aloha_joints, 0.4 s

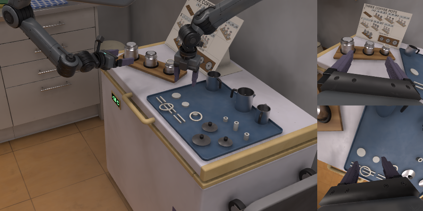R joints 59 70 -128 132 -25 -50 -47, 168 -280 109, 10 3 -99, -17 -99 -5, 65. L joints 11 31 -109 95 71 -6 -152, 264 20 119, 84 -50 -23, -51 -86 0, 94. Torso joints 614. Base. Camera -1231 -519 951, 80 20 -57, 26 -97 3
[0.197, 0.534, -1.910, 1.651, 1.242, -0.106, -2.661, 1.00, 1.024, 1.215, -2.235, 2.297, -0.433, -0.871, -0.827, 0.69, 0.614, 0.000, 0.000, 0.000]

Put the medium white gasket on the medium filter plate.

[0.196, 0.534, -1.909, 1.648, 1.242, -0.105, -2.660, 1.00, 0.650, 1.431, -2.322, 2.262, 0.354, -0.732, -1.760, 0.69, 0.615, 0.000, 0.000, 0.000]
